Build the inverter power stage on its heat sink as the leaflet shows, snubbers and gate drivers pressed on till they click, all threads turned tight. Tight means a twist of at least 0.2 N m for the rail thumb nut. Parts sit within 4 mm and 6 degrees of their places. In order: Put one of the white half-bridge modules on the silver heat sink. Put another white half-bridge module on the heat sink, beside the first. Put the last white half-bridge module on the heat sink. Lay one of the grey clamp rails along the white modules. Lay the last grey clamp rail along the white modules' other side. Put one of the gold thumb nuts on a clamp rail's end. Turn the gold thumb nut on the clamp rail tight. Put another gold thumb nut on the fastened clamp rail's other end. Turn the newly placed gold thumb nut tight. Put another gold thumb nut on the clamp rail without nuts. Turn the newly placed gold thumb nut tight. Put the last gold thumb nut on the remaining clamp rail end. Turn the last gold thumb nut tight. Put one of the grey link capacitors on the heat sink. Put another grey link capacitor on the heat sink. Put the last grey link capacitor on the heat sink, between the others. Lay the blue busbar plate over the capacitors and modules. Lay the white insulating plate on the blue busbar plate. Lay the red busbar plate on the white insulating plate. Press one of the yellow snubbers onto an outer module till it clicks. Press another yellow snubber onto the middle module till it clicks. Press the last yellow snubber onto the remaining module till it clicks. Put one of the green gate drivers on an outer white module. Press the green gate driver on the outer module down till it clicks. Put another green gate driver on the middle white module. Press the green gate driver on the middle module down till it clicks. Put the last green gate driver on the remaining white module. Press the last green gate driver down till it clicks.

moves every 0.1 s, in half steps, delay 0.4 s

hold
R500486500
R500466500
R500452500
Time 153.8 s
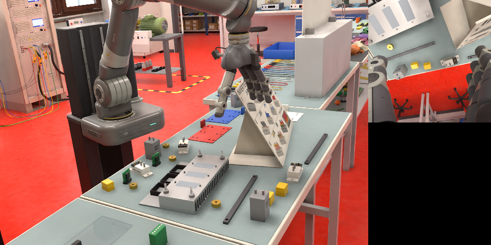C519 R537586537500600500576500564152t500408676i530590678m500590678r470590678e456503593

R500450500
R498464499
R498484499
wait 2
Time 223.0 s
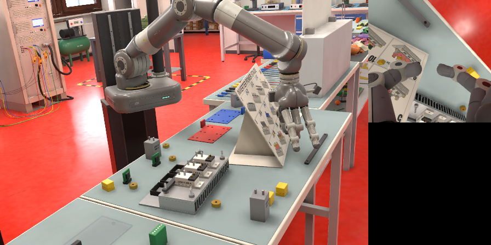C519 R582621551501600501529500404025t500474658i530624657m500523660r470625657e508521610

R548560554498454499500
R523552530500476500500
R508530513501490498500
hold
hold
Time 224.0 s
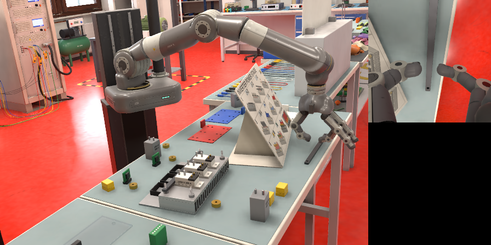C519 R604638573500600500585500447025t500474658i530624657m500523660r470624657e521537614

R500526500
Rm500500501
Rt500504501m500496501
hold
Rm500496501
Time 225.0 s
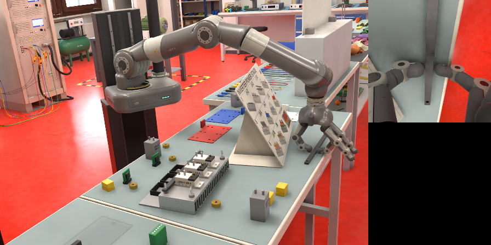C519 R604649572501600500584499446015t500480657i530624657m500518659r470625657e522543613

Rt500501499i500499501m500496498r500499501
Rt500508495i500494505m500484491r500495504
Rt500515491i500493506m500473483r500493506
Rt500517490i500492506m500472481r500492506
Rt500518490i500492506m500471481r500492506
Ri500492506r500492506
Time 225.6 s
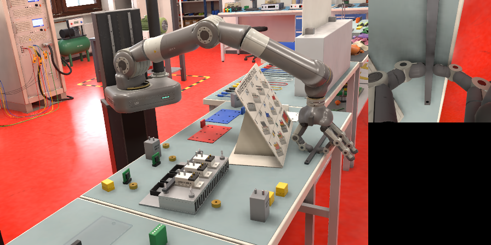C519 R604649572501600500584499446008t500482656i530623658m500514658r470623658e522543613

Ri500492505r500492505
Ri500492505r500492505
Ri500492505r500492505
R497500501i500492505r500492505
R497484498502502501500i500492504r500492504
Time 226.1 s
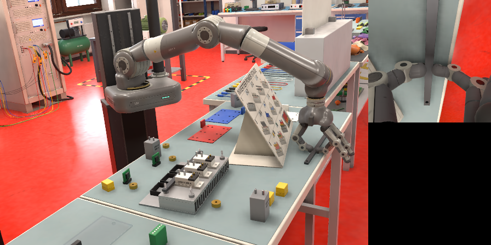C519 R604649572501600500584499446007t500483656i530610668m500513658r470611667e522542613

R488466489500508500500i500494503m500471479r500492504
R475448473500520500500i500495502r500494503
R459446458500530500500
R446456440501534498500
R440466431503530499500
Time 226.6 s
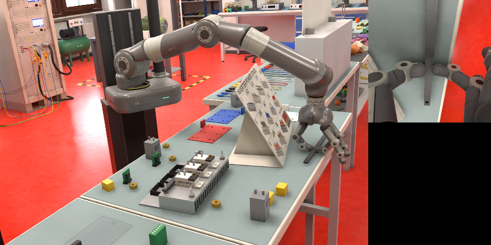C519 R603646571500600500583499444007t500483657i530598675m500513660r470598674e521540613

R436470423502524501500
R436474423501518498500
R436474426501514498500
R435472428
R435472428
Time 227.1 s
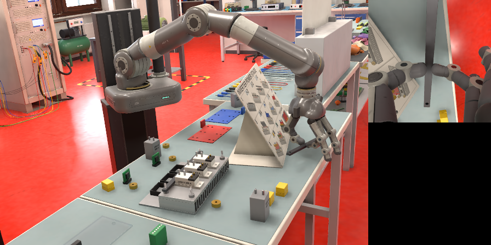C519 R589635555501600500564500424007t500483657i530596676m500513660r470595676e513530608

R431472430501498498500
R430472432501494498500
R428472435501488498500
R426472438501484498500
R420472444500482500500
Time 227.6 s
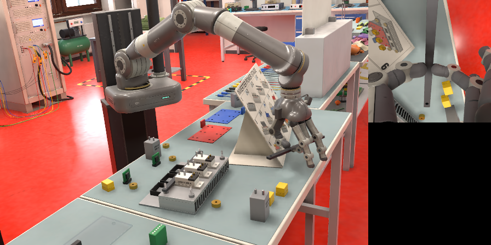C519 R570627534502600501560499420007t500483657i530596676m500513660r470595676e502526599

R416472449500480500500
R414476456503478499500
R409480463503476499500
R405486473501476498500
R401490482501476498500
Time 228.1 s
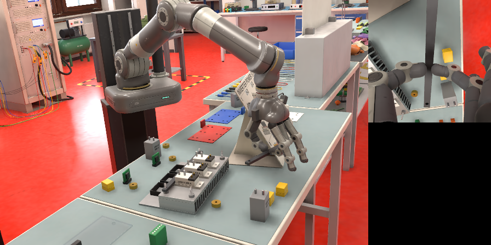C519 R549620517503600501572499430007t500483657i530596676m500513660r470595676e490522592

R400500495502478501500
R403512505502480501500
R415522512503486499500
R428532517503492499500
R451538515502494501500
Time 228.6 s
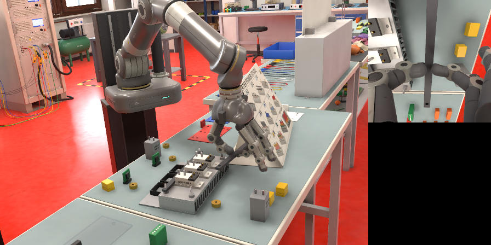C519 R522617511503600503586499449007t500483657i530596676m500513660r470595676e474514589

R474536509
R489526505
R496512502
hold
hold
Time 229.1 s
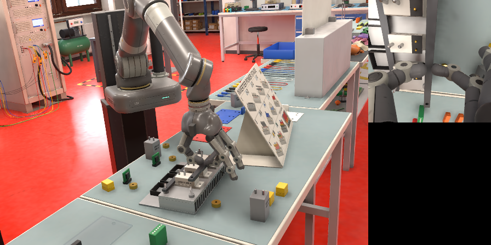C519 R505626514503600505590499457007t500483657i530596676m500513660r470595676e466510589

hold
R500500500
R500502500501500498500
R500506500
R498508499501500498500
R500508500
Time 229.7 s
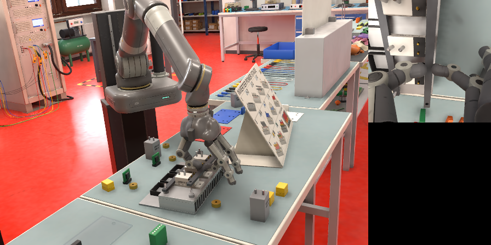C519 R505628515502600505590500457007t500483657i530596676m500513660r470595676e466510589

R500508500
R500508500
R500508500
R500508500
R500508500
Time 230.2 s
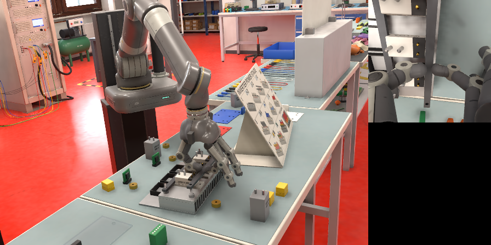C519 R505630514504600505590499457007t500483657i530596676m500513660r470595676e465512588

R499508502
R499508502
R500508500
R500508500
R500506500
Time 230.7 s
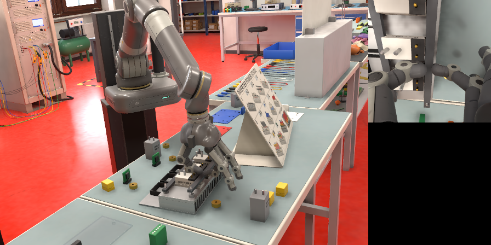C519 R505633514503600505590499457007t500483657i530596676m500513660r470595676e466513587

hold
hold
Rt500509495m500484490
R500502500t500500501m500499500
Rt500498500m500501500
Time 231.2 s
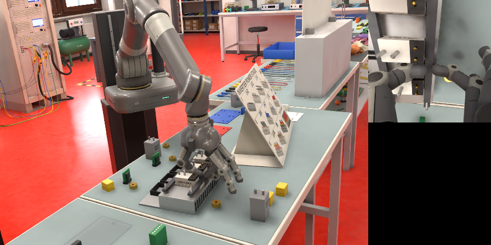C519 R505635514504600505590499457007t500483657i530596676m500513659r470595676e466514586

Rt500497500m500503500
Rt500496500m500503500
Rt500495500i500508496m500506500r500509496
Ri500516491r500519490
Rt500498500i500517490r500519489
Rt500500501i500516490m500501500r500513491
Ri500512491r500509493
Ri500510492r500509492
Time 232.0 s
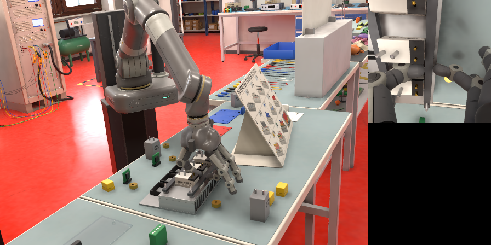C519 R505636514504600505590499457017t500478657i530600674m500519660r470600674e466514586

R499498502r500507494
R499486502r500505496
R500466500
R500452500i500501499
R500450500
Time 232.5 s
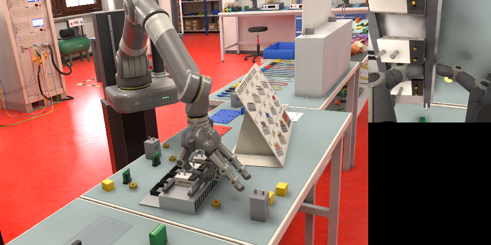C519 R505635514504600505590499457020t500477658i530622659m500520660r470621660e466514586

R500462500
R500482500500500500500r500501499
hold
hold
hold
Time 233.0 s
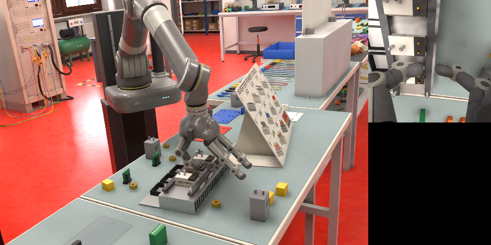C519 R505625515504600505590499457020t500477658i530624657m500520660r470624658e465509590

Rt500498503m500503503r500502498
Rt500484514m500517514
Rt500458521m500543520
Rt500442515m500556514
Rt500448504m500549503
Rt500470498m500529497
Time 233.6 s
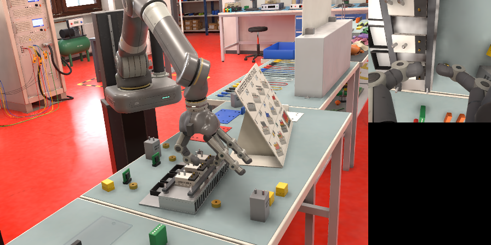C519 R505624515504600505590499457030t500473663i530624657m500526666r470623659e465509590

Rt500484496
Rm500504499
hold
Rt500507499m500491500r500502498
Rt500511499m500488500
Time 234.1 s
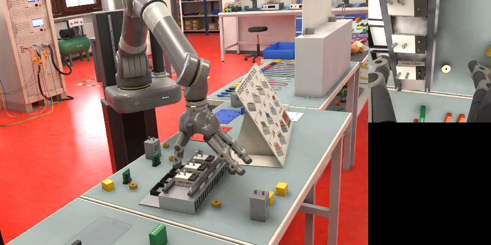C519 R505624515504600505590499457152t500411677i530624657m500589678r470623659e465509590

Rt500511500m500489500
Rt500509500m500489500
Rt500508500m500489500
Rt500507500m500489500
Rt500506499m500489499
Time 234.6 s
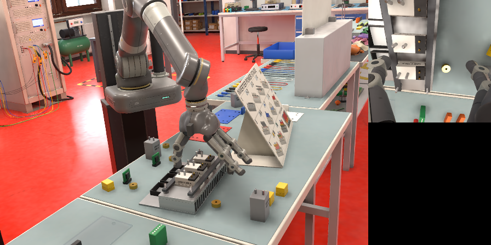C519 R505624515504600505590499457136t500419676i530624657m500578678r470622659e465509590

Rt500506500m500489500
Rt500507499m500488500
Rt500508499m500487500
Rt500509500m500488500
Rt500509500m500488500
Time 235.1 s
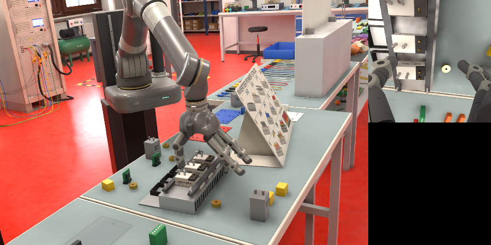C519 R505624515504600505590499457109t500429676i530624657m500561678r470622659e465509590

Rt500510500m500488500
Rt500510500m500488500
Rt500510500m500488500
Rt500510500m500490500
Rt500512500m500495500
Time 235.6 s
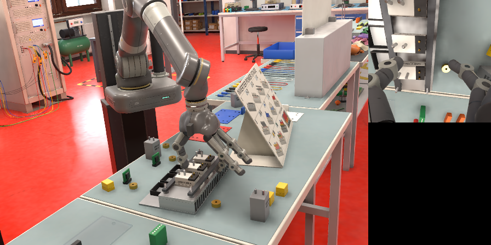C519 R505624515504600505590499457078t500441676i530624657m500543678r470622659e465509590

Rt500512500m500497500
Rt500512500
Rt500512500
Rt500503499i500499501m500494498r500502498
Rt500512496i500495505m500478493r500499500
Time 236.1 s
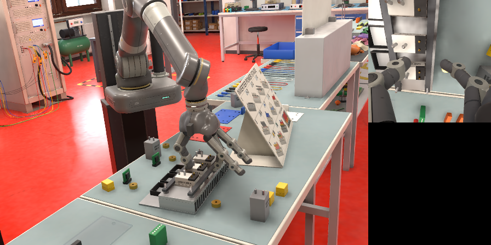C519 R505624515504600505590499457050t500456676i530624657m500530678r470622659e465509590

Rt500503500i500501500m500498500r500503497
Rt500512498i500497503m500489497r500502498
Rt500500502i500502498m500512504r500505496
Rr500505496
hold
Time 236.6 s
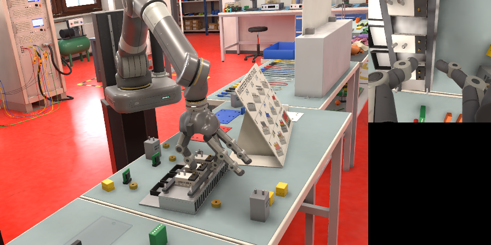C519 R505624515504600505590499457024t500469674i530623659m500517674r470619662e465509590

Ri500503497r500503497
Rm500502500
Rt500499500i500504497
hold
Ri500502498
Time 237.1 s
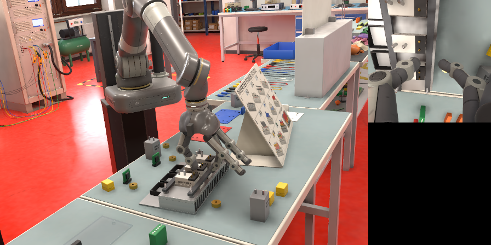C519 R505624515504600505590499457034t500470676i530622659m500528678r470624658e465509590

hold
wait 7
R502494494500510500500
R504482486499526502500
R510478475498548503500
R513484466498568503500
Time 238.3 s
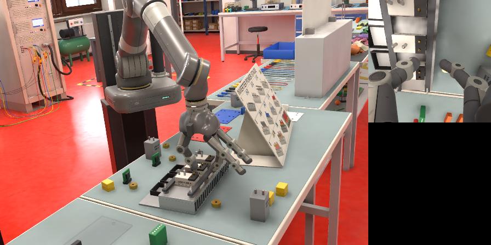C519 R505624515504600505590499457036t500469676i530625657m500529678r470624657e465509590

R517496461498580503500
R517508456498584503500
R516522455498586503500
R515542457499584504500
R512558467499566504500
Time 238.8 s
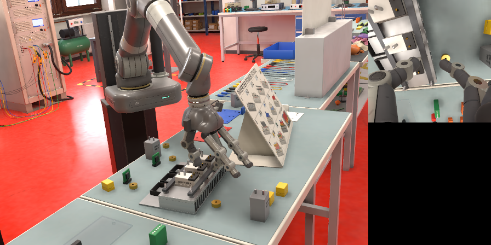C519 R507620508503600502563500423036t500469676i530625657m500529678r470624657e471512589

R509564480499538502500
R504548491497516501500
R499522497
R500502500498500499500
hold
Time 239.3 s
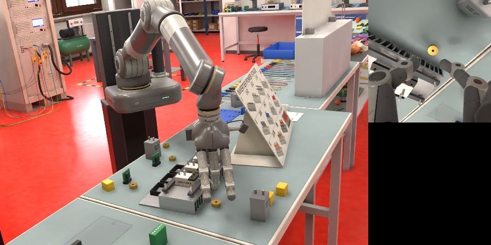C519 R511631497500600501496501400036t500469676i530625657m500529678r470624657e480527583

hold
hold
R499520502t500501500m500499500
R499538502
R500544500
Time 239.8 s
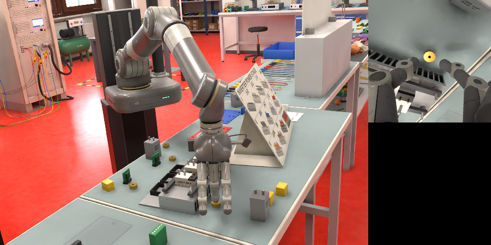C519 R511635497500600500492500400036t500469676i530625657m500529678r470624657e481528582

R500534500
R500518500
hold
hold
Rt500505500m500496500
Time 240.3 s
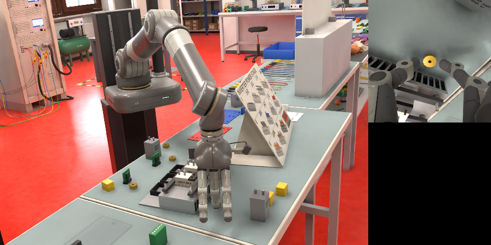C519 R511643497500600500492500400035t500470676i530625657m500528678r470624657e481532581

R499508502m500495500
Rt500505500m500495500
Rt500505500m500495500
Rt500506500m500495500
Rm500495500
Rt500503499m500496499
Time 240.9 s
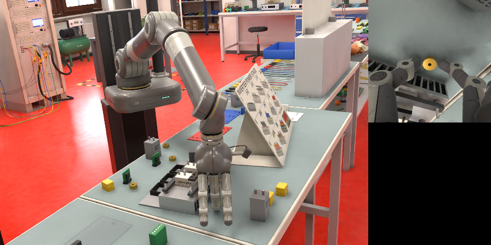C519 R511643497500600500492500400029t500472676i530625657m500524678r470624657e481532581

Rt500508497i500495504m500488496r500495504
Rt500513495i500493506m500481492r500493506
Rt500515494i500493506m500479491r500492506
Rt500515495i500492506m500479491r500492506
Ri500492506r500492506
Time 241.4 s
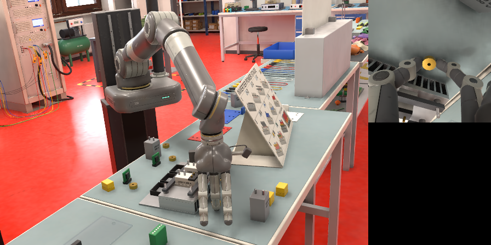C519 R511643497500600501492501400023t500474676i530625657m500521678r470624657e481532581

Ri500492506r500492505
Ri500492505r500492505
Ri500492505r500492505
R498502499i500492505r500492505
R498482499i500492504r500492504
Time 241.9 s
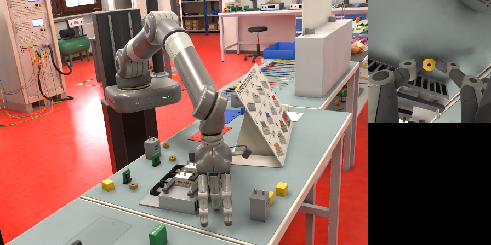C519 R511644497500600501492501400020t500476675i530613666m500519677r470612667e481532581

R496456499497504501500r500492504
R487426501497510501500
R475408505500520500500i500496502r500496502
R452410506503540499500
R428424510502558501500
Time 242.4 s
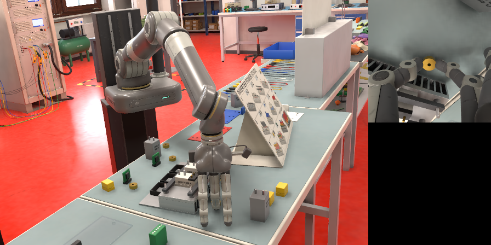C519 R511641497500600500491500400020t500476675i530600674m500520677r470599674e481529582

R415450512500568500500
R411474515501574498500
R410498512503572499500
R417514512502566501500
R438528509502550501500
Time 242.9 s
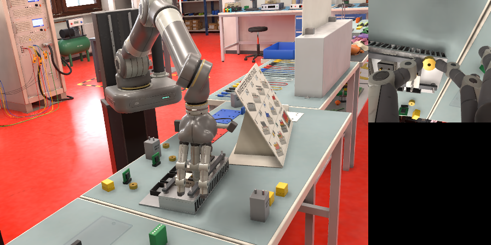C519 R498619499500600499456500410020t500476675i530595676m500520677r470595676e475514590

R462530506500532500500
R482522502500514500500
hold
hold
hold
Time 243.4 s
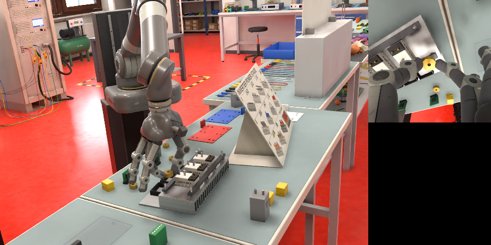C519 R477621502501600500413501450020t500476675i530595676m500520677r470595676e472511591

R502502501
R503504502
hold
hold
R500500500
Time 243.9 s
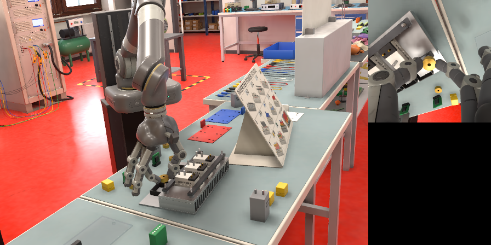C519 R476623502501600500412501453020t500476675i530595676m500520677r470595676e472511591

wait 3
R500502500
R500504500
R500506500
R499508502
R499510502
R500510500
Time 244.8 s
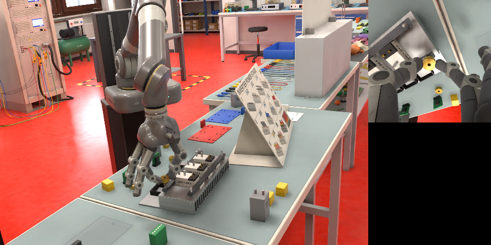C519 R476624502501600500412501453020t500476675i530595676m500520677r470595676e472511590

R500508500
R500506500
R500506500
hold
hold
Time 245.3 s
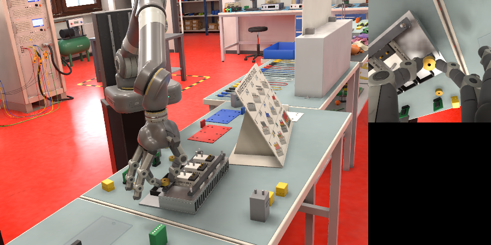C519 R476627502501600500412501453020t500477675i530595676m500520677r470595676e472512590

hold
R502502501500548500500t500513496i500499500m500481493
R502502501501594503500t500511496m500482493
R502502501501608503500m500483493
R502502501500610500500t500510497m500484494
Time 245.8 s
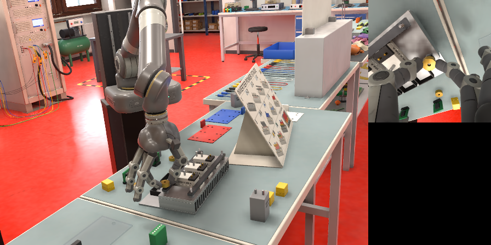C519 R476628502501600500412501453020t500476675i530595676m500520677r470595676e472513589

R502502501500612500500
R502502501500612500500t500511497m500482494
R502502501500612500500m500483494
R502502501500612500500t500509497m500485495
R501502498500572500500t500504499m500494498
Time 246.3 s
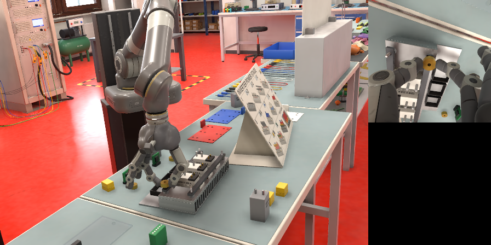C519 R476628502500600500413500550020t500476675i530594676m500520677r470595676e483517591

R501502498500520500500t500499500m500501500
R500504500500460500500t500498500m500502500
R500506500500412500500t500497500m500502500
R500504500500390500500t500496500m500503500
R500504500500386500500t500497500
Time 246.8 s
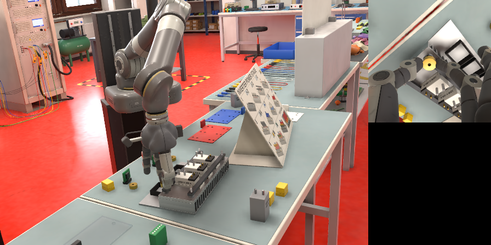C519 R476628502500600500471500596022t500476676i530594676m500522678r470595676e490521593

R500502500500388500500
R500500500500388500500t500503500i500531480m500498500r500530481
R500498500500388500500t500502499i500530481m500497499
R500500500501396498500t500506498i500519488m500491497r500518488
R500500500501466498500t500511496i500497502m500483494r500501499
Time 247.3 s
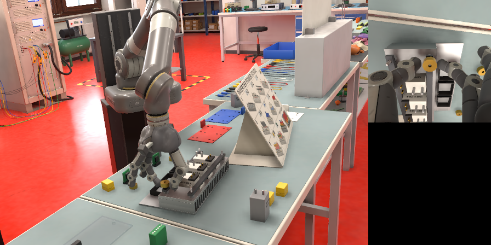C519 R477629502500600500404500528030t500472676i530594676m500525678r470595676e481516591

R500500500500556500500t500514496i500492506m500478492r500493505
R502500501500600500500t500513496i500492506r500492507
R502498501500610500500t500513496i500492505m500480492r500492506
R500500500500612500500i500492505m500479492r500492505
R500500500499612502500i500492505r500492505
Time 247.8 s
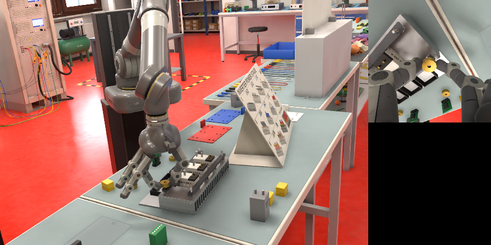C519 R476629502500600500401500483020t500477674i530616664m500520677r470618663e476514590

R500498500499614502500i500492505r500492505e533516508
R500500500500614500500t500512496i500492504m500480492r500492504
R500498500500582500500t500506498i500499501m500490497r500498501
Rt500500499i500505497m500501500r500505497
R500500500500472500500t500498500m500501500
